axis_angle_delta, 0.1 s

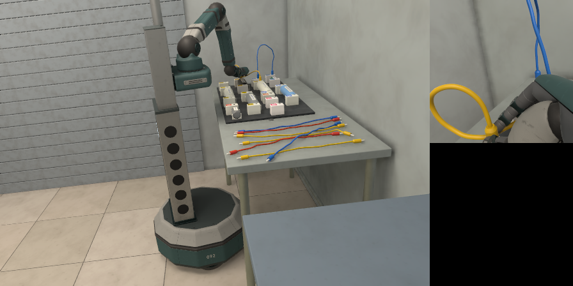R 458 489 884, 5 82 -58, 98 6 17, 2, tips 17 35 124, 16 59 125, 7 44 65. Base. Camera -169 -1700 1371, 16 91 -39, 97 -22 -10

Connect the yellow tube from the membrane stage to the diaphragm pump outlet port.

position: 0.0 0.0 0.1; rotation: 0.41 -0.88 -0.23 0.1; gripper: 1.4; thumb: -0.2 -0.9 0.1; index: -0.1 0.9 0.1; middle: 0.0 -0.1 0.9
base: 0.0 0.0 0.0
